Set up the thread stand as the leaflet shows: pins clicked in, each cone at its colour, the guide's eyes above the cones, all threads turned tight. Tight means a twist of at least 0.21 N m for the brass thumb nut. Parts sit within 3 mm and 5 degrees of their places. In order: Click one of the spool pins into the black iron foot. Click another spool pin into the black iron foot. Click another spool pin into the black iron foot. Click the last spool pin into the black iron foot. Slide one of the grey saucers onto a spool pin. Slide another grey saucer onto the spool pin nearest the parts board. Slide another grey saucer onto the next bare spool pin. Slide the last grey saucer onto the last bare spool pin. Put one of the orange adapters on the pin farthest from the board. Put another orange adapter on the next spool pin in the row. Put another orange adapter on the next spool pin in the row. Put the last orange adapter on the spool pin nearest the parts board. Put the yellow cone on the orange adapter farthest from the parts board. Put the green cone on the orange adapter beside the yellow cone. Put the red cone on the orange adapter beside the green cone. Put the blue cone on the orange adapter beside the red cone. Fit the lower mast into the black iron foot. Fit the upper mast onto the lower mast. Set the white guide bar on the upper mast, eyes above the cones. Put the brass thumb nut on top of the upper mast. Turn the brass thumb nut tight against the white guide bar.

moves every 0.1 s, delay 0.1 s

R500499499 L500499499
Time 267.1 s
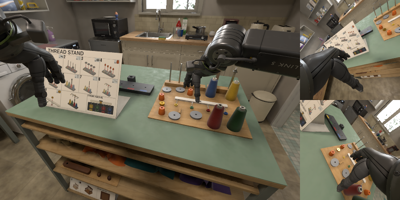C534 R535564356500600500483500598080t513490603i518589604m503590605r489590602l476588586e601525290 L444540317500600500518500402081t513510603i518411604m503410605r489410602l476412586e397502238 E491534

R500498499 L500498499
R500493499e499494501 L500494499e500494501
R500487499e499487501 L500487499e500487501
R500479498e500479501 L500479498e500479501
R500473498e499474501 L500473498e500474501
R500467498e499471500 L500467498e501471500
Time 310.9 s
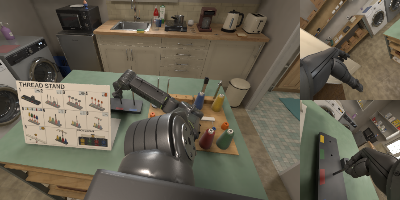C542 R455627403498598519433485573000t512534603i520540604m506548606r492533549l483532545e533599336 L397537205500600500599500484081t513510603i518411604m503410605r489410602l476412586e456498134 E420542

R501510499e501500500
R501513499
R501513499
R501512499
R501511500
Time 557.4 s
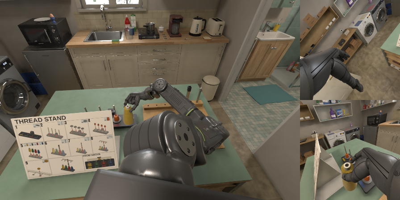C542 R469625375447565445428500569019t513516605i512560605m506537556r492535550l483532546e550601321 L397536205500600500599500484081t513510603i518411604m503410605r489410602l476412586e456498134 E420542

R455466521503504497500
R448472522503504496500
R445478523503504497500
R442485522503503498500
R440492522502503499500
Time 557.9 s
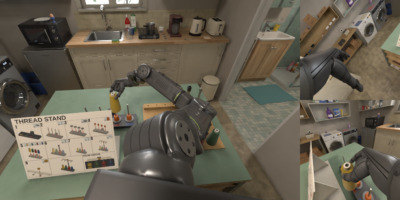C542 R450612384448569449431501572019t513516605i512560605m506537556r492535550l483532546e541593336 L397536205500600500599500484081t513510603i518411604m503410605r489410602l476412586e456498134 E420542

R438497521
R438500520e450476531
R442502518501501500500e450476526
R449505516
R460506512
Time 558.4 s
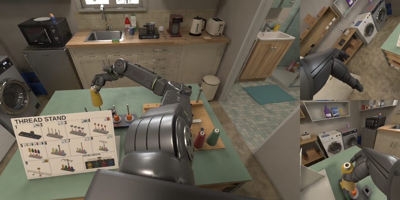C542 R424611392448569450432502573019t513516605i512560605m506537556r492535550l483532546e521584350 L397536204500600500599500484081t513510603i518411604m503410605r489410602l476412586e456498133 E420542

R469508507
R480507502
R488506499
R495503498
hold
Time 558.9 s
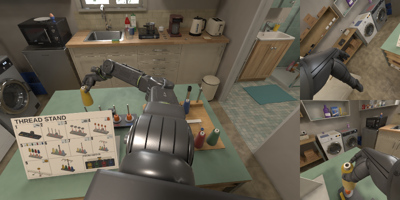C542 R411615395448570451432501574019t513516605i512560605m506537556r492535550l483532546e508582352 L397536204500600500599500484081t513510603i518411604m503410605r489410602l476412586e457498133 E420542

hold
hold
hold
hold
hold
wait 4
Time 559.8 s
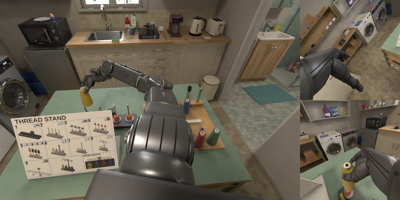C542 R410615395448570451433501574019t513516605i512560605m506537556r492535550l483532546e507583352 L397536204500600500599500484081t513510603i518411604m503410605r489410602l476412586e457498133 E420542

R499499496501500500500
R496501493
R492505488502500499500
R489510485502500498500
R490518486
R493526490
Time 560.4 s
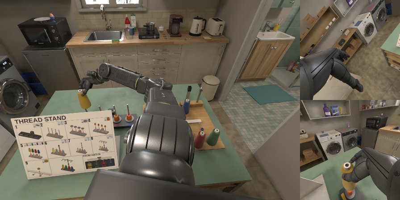C542 R407618392449572453433500574019t513516605i512560605m506537556r492535550l483532546e506583352 L397536204500600500599500484081t513510603i518411604m503410605r489410602l476412586e457498133 E420542

R497533494
R500536498
R501537499
R501537500
R501535499
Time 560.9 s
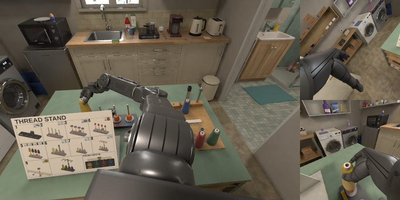C542 R406632391449572453433501574019t513516605i512560605m506537556r492535550l483532546e502591348 L397536205500600500599500484081t513510603i518411604m503410605r489410602l476412586e457498133 E420542

R501532499
R501527499
R501523499
R502519499
R502515499
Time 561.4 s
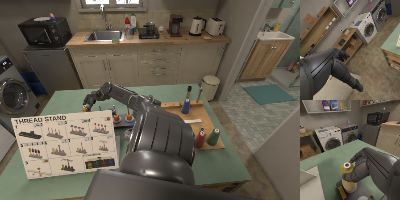C542 R406645391449572453433501574019t513516605i512560605m506537556r492535550l483532546e496597344 L397536204500600500599500484081t513510603i518411604m503410605r489410602l476412586e457498133 E420542

R501511498
R501506498
hold
hold
R501499499
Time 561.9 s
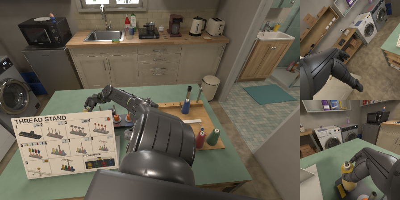C542 R406649391449572453433500574019t513516605i512560605m506537556r492535550l483532546e493599342 L397536205500600500599500484081t513510603i518411604m503410605r489410602l476412586e457498134 E420542

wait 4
Rt500505499i500496499
Rt499500500i500500501
Rt500499500i500501500
Rt500498500i500501500
Rt500498500i500502500
Rt500497500i500503500
Rt500493500i500508500m500500502r500500502l500500501
Rt500493500i500509500m500500504r500500503
Rm500500505l500501503
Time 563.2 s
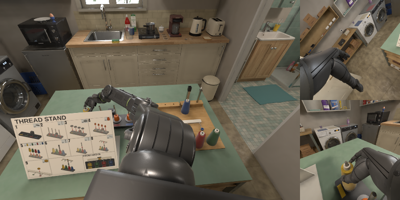C542 R406649391449572453433501574029t513510605i512567605m506537557r492534551l483532546e493599342 L397536205500600500599500484081t513510603i518411604m503410605r489410602l476412586e457498134 E420542

Rm500500504r500500503
Rl500500502
hold
R501498499m500500501r500500501l500500501
R501496499
R501493499r500499501
R501488498
